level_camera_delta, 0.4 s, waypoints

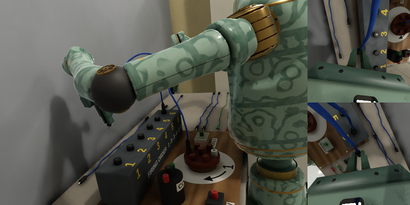R 51 256 1030, -27 95 -17, -76 -10 64, 13. L -189 257 733, 21 96 17, 76 -5 -65, 13. Base. Camera 1266, -4 29 96, 99 14 0

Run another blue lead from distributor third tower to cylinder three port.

R500500500500500500487 L500500500500500500487 B500500500
